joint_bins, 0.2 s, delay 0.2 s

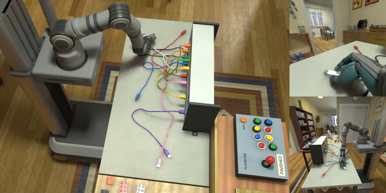R joints -7 62 16 109 -65 -40 65, 369 315 17, -39 63 -68, 85 53 0, 9, tips 13 24 104, 13 56 105, 5 37 62. Torso joints 583. Base. Camera 491 -824 1262, -6 51 -86, 99 12 0

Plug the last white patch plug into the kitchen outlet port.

128 128 128 128 128 128 128 30 129 130 129 129 127 129 128 128 128 128 128 128 128
